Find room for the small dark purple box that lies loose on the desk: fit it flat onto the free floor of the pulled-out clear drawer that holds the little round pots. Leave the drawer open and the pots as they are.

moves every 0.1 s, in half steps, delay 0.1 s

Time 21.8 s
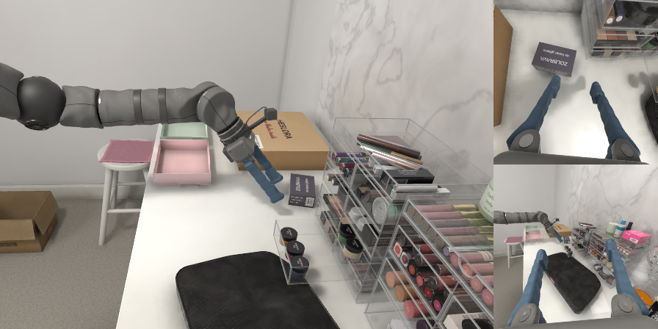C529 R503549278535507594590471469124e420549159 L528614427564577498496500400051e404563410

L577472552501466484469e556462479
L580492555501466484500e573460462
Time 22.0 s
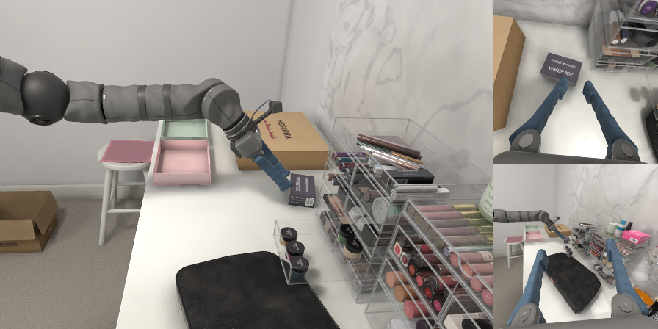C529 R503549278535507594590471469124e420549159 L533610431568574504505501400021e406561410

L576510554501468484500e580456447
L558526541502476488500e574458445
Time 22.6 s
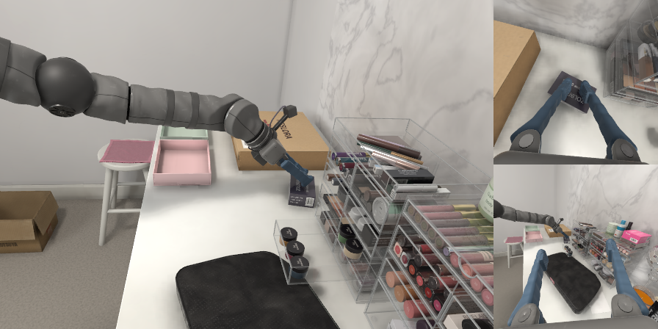C529 R503549278535507593590471469124e420549159 L546615440572567517523499403018e424550399

L472510484
L453506475
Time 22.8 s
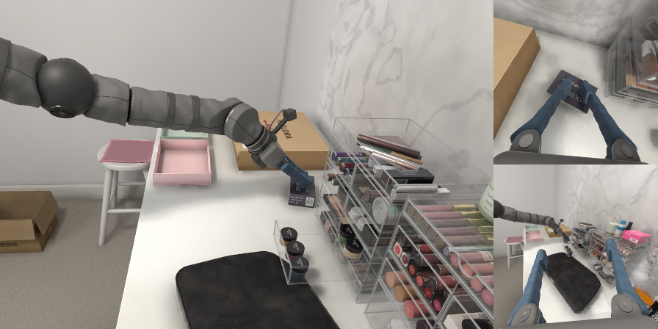C529 R503549278535507594590471469124e420549159 L546616439572567517523500403018e424550398

L445506468
L442506465
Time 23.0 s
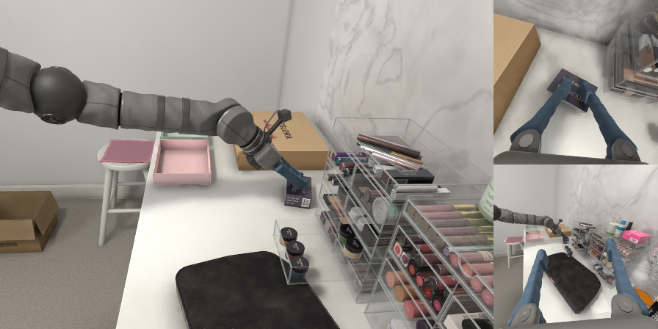C529 R503549278535507594590471469124e420549159 L542616438572567518524500403018e418556403

L442506465
L450506472
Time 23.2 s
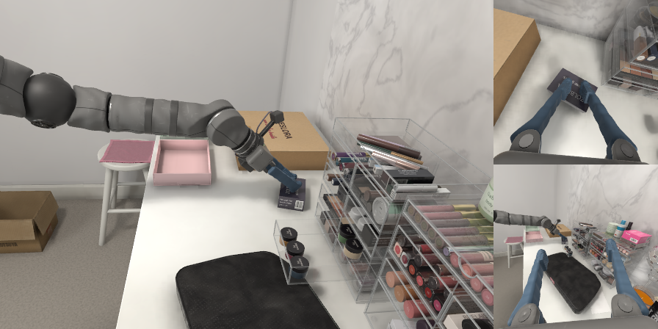C529 R503549278535507594590471469124e420549159 L538616435572567518524500403018e410560407

L461502478499502502513
L473490486499506504500
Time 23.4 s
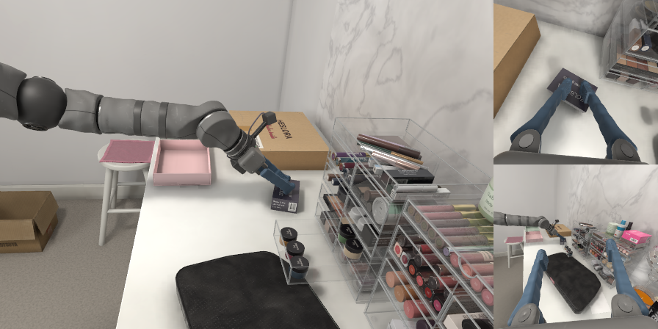C529 R503549278535507594590471469124e420549159 L533616432573566518524500403018e405563410

L480476495500512506540
L482466502498524512540
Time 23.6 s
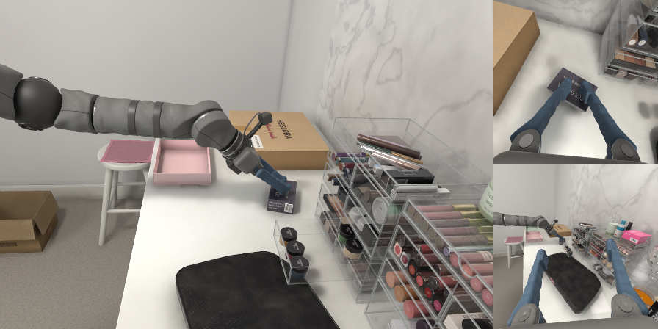C529 R503549278535507594590471469124e420549159 L531615431572567517523500403019e402564411

L479464505499532516540
L476466509497540520540
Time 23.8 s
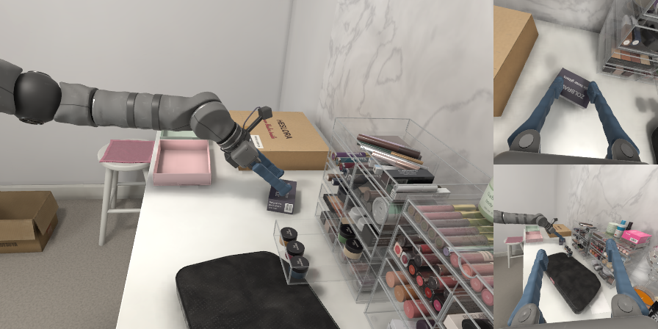C529 R503549278535507594590471469124e420549159 L530612432571570512516501401065e401562414

L472470507499540521540
L477472507499536516538
